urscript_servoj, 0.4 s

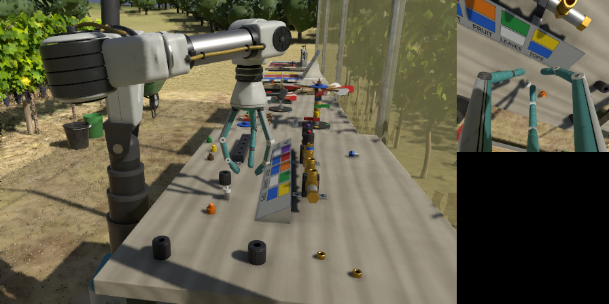R joints 91 84 -80 118 -88 95 -41, 391 -362 85, 1 0 -100, -27 -96 0, 41, tips 0 -27 200, 23 13 199, -23 13 200. Torso joints 303. Base. Camera 328 -1156 387, 2 95 -31, 100 -2 0
servoj([1.5831, 1.4727, -1.3993, 2.0632, -1.5333, 1.6655, -0.7092])
rq_move(195)
set_thumb([0.000, -0.027, 0.200])
set_index([0.023, 0.013, 0.199])
set_middle([-0.023, 0.013, 0.200])
set_torso([0.303])
set_base([0.000, 0.000, 0.0000])

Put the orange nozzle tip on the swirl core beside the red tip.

servoj([1.5707, 1.7681, -1.4967, 2.1805, -1.5697, 1.5679, -0.9097])
rq_move(196)
set_torso([0.302])
